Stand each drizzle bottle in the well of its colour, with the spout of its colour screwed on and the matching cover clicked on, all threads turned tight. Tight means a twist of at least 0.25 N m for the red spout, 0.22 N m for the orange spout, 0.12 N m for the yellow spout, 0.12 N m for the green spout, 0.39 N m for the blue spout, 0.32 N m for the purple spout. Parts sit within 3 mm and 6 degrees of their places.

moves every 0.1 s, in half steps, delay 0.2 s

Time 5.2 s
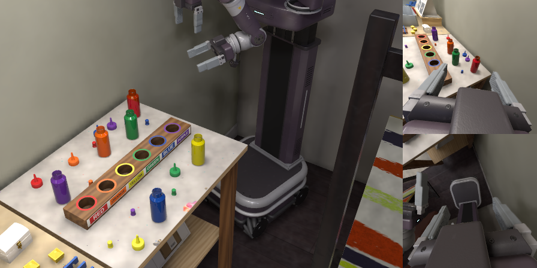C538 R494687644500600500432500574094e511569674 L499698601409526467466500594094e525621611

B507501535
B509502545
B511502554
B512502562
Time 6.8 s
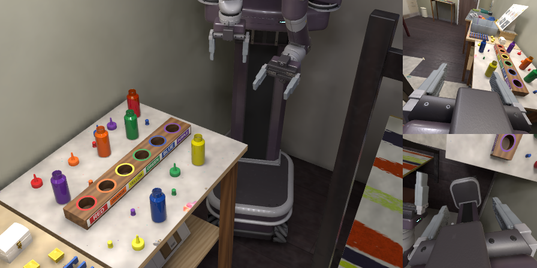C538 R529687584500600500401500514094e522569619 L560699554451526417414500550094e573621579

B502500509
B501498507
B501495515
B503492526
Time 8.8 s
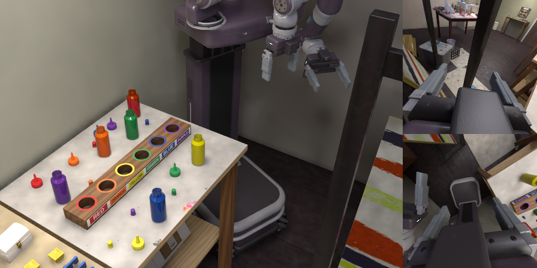C538 R567687562500600500419500442094e539569583 L610699562522526406403500477094e603621589

hold
hold
R489500501500504500460 B500500500
R473504498500508500460
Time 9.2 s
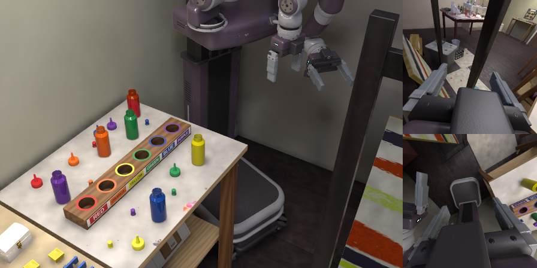C538 R569687562500600500421500439094e541569581 L612699563526526407404500473094e605621590

R442512490500516500474
R415520486500526500500
R399522483500532500500
R391524483499536502500
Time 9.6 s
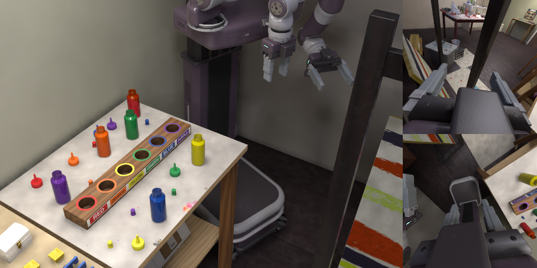C538 R561689560500600501416501446050e538569580 L612699564526526407404500473094e605621590

R389524482499538502500
R391524483499542502500e446512465
R391524483499546502500
R389524482499548502500
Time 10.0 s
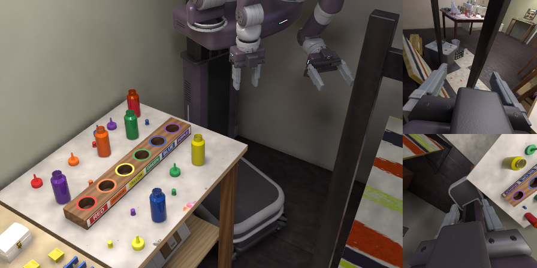C538 R537694555501600501404501472050e529570572 L612698564526526407404500473094e605621590

R389524482499548502500
R389526482499548502500
R391526483499546502500
R388526481499544502500
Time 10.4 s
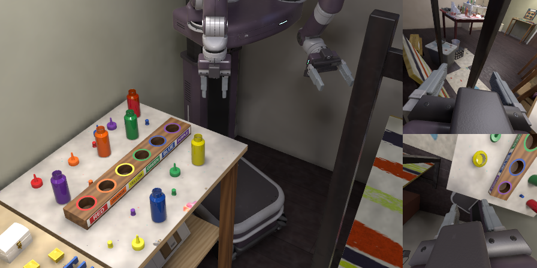C538 R513700551501600500400501508050e514574564 L612699563526526407404500473094e605621590

R389526482499538502500
R389524482499534502500
R391522481499530502500
R388522481499526502500
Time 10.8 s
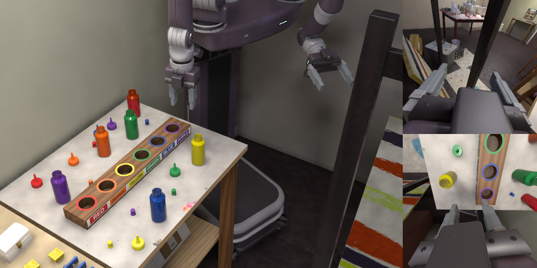C538 R489707546501600501408500538050e495580558 L612699563526526407404501473094e605621590

R388524481499520502500
R389524482499518502500
R388524481500514503500
R388524481500512503500
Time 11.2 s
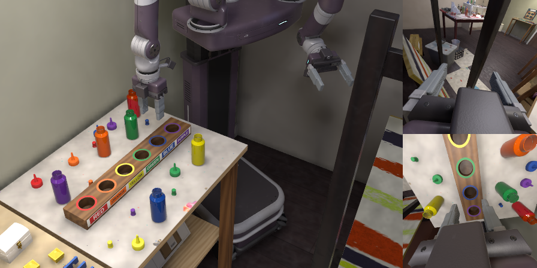C538 R462713541502600500417501556050e474589558 L612698563526526407404501473094e605621590

R389526482500510503500
R388526481500506503500
R388524481500504503500
R389524482499504504500
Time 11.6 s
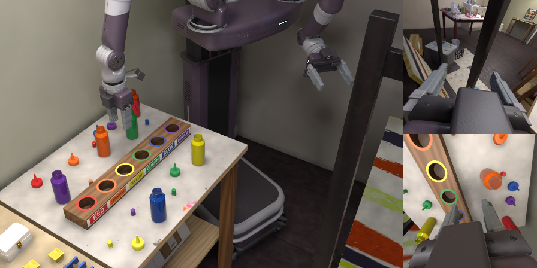C538 R441718536502600500421501562050e463597558 L612698563526526407404501473094e605621591

R391526481
R393530480
R409544483500502503500
R431556489
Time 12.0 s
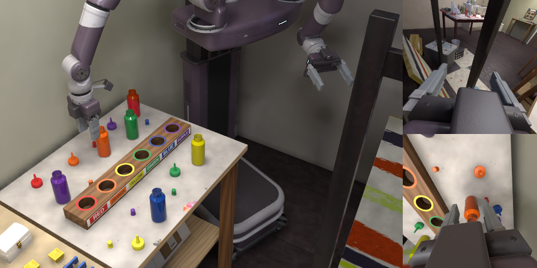C538 R417724532501600500423501563050e452611559 L612698563526526407404501473094e605621591

R461546493499502502500
R487528500
R499512502
hold
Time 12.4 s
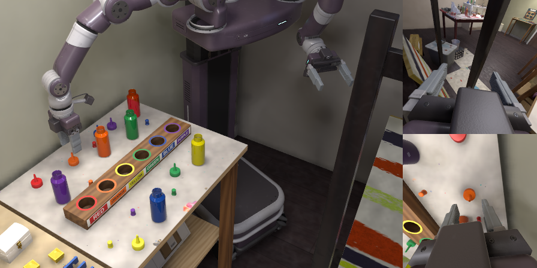C538 R404735529501600500424501565050e445630559 L612698563526526407404501473094e605621591

hold
hold
hold
hold
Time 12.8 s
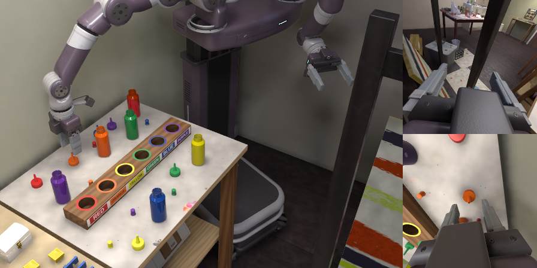C538 R404735529501600500424500565050e445631559 L612698564526526407404501473094e605621591

R502496501
R503496503
R503496503
hold
hold
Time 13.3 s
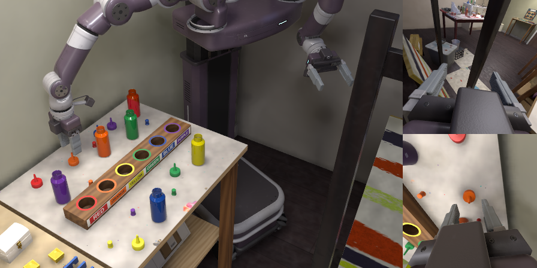C538 R404735529500600500424500565050e445630559 L612698563526526407404501473094e605621591

R500514500
R498530499499500502500
R500540497
R500544497
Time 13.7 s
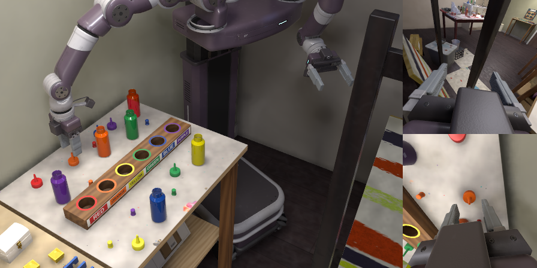C538 R404739529500600500424500565050e445634559 L612698564526526407404501473094e605621591

R500540500
R500530503
R500516503
R502506501502500501460
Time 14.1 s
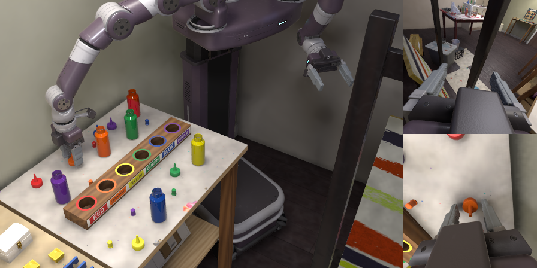C538 R404747528500600500424500565050e445641558 L612698563526526407404501473094e605621591

R502498501500500503460
R502498501499500502464
hold
R500496503
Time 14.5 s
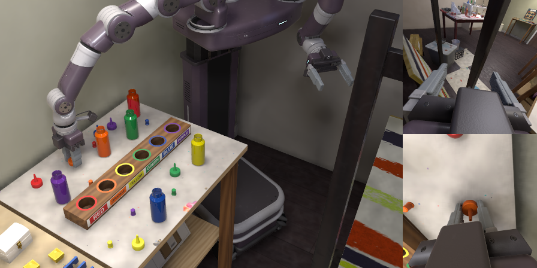C538 R404749528499600500424499565032e445644558 L612698563526526407404501473094e605621591

R500488503
R502478501500496500500
R504458501501476498500
R506442500501454498500
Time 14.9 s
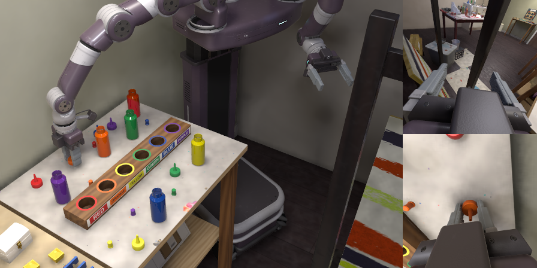C538 R404747528499600500423500564032e445643558 L612698563526526407404501473094e605621591

R511438499501430498500
R517444496501414498500
R523450491500406500500
R530458489500406500500
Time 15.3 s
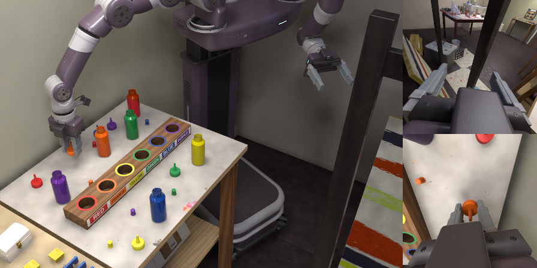C538 R405736528499600500404500527032e446632558 L612698564526526407404501473094e605621591

R537466487501408498500
R540472487501408498500
R545474491501406498500 L503502503
R544474498501406498500 L503504503
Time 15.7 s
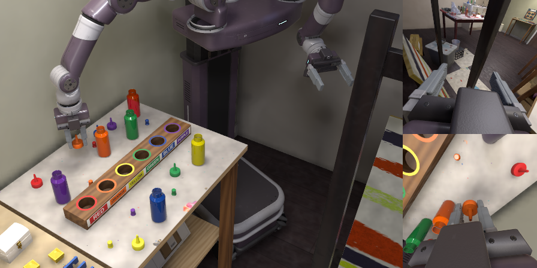C538 R413727524499600500414499449032e451619556 L612698563526526407404501473094e605621591

R542474512501408498500 L503502503
R538472527500408500500
R527474539500410500500
R520476548501412498500
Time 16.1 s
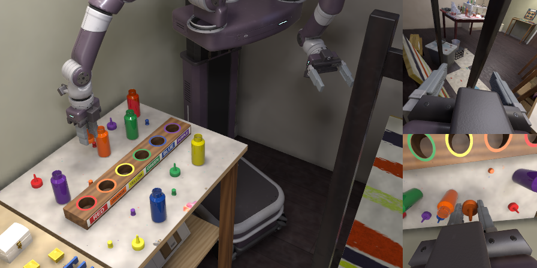C538 R422722526499600500461500408032e454612555 L612699563526526407404501473094e606622591

R517480554501418498500
R514488554501428498500
R509500539501456498500
R506508521501482498500
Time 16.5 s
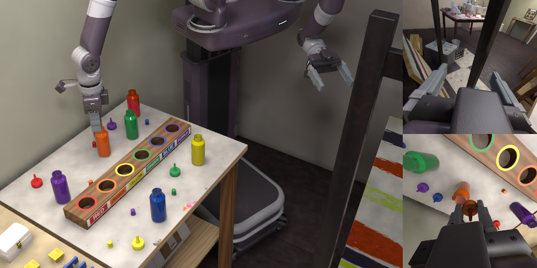C538 R426717537499600499530500405032e456602562 L612699564526526407404501473094e606622591

R502506510
hold
hold
R502498501
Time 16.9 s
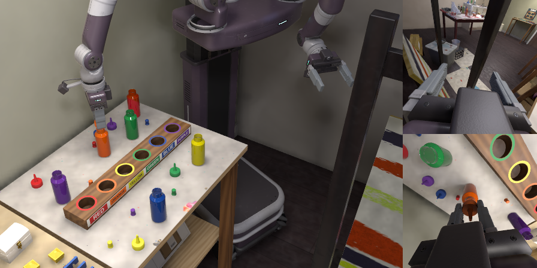C538 R427719540500600500538500407032e455602563 L612699563526526407404501473094e606622591

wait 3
L503500503
hold
R500498503499500502500
hold
hold
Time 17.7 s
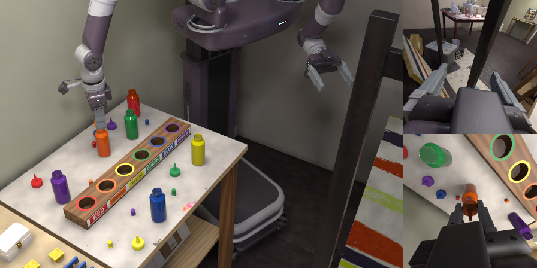C538 R427719540500600500538500407032e455602562 L613699564526526407404501473094e606622591

R502504501
R502510501501500498500
R502516501
R500518503
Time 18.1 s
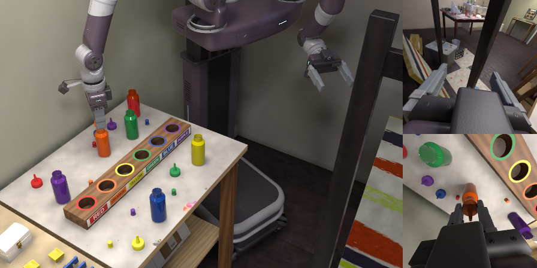C538 R427720540499600500538500407032e455603563 L613699564526526407404501473094e606622591

R500514503
R503508503
hold
hold
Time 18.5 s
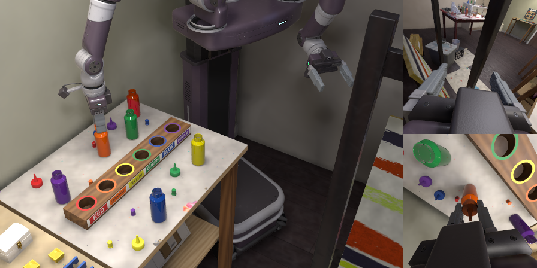C538 R426723540500600500538500407032e454605562 L613699564526526407404500473094e606622591

hold
R502500504
R502492504
hold
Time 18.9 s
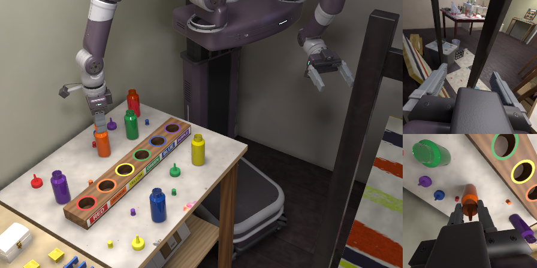C538 R426723540499600500538500407032e454605562 L613699564526526407404500473094e606622591

R500494500
hold
R500500503
R500504503
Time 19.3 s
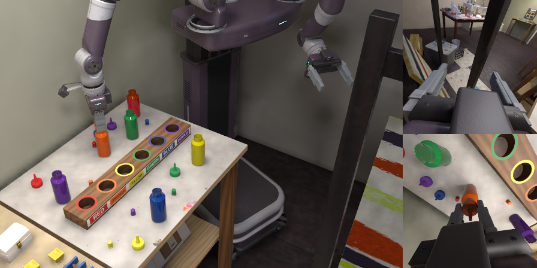C538 R426722540500600500538500407032e454605562 L613699564526526407404501473094e606622591

R502506501
R502506501
R500506503
hold
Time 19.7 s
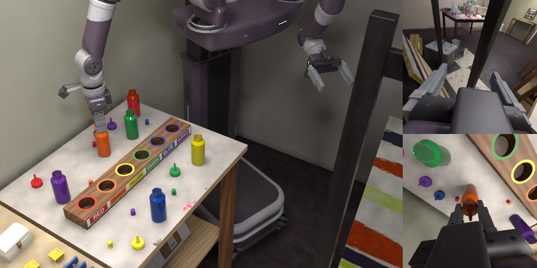C538 R426723540500600500538500407032e454606562 L613699564526526407404501473094e606622591

hold
R502502501
hold
R502502501500508500500
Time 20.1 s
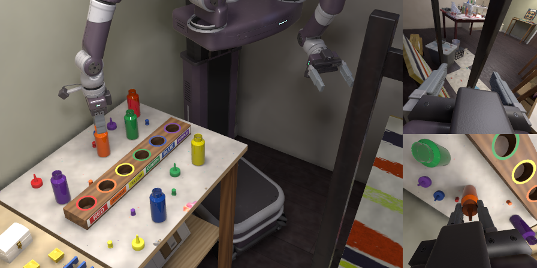C538 R426723540500600500538500407032e454606562 L613699564526526407404500473094e606622591

R502502501500546500500
R502502501499586502500
R502504501500604503500
R500504500502606501500
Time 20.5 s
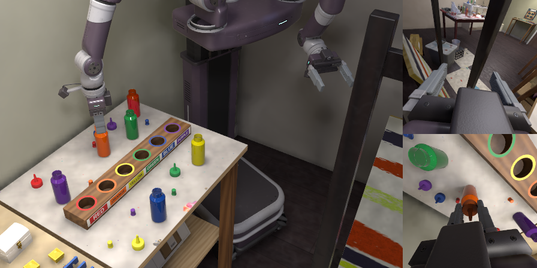C538 R426723540501600500514500401032e454606562 L613699564526526407404501473094e606622591

R499504502500608500500
R500504503499610502500
R500504503500608503500
R502504501502608501500
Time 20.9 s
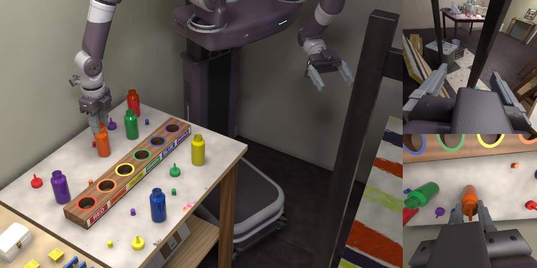C538 R426723540501600500446500416032e454606562 L613699564526526407404500473094e606622591

R500504500500610500500
R500504503500610500500
R500504503500608500500
R500504503500608500500
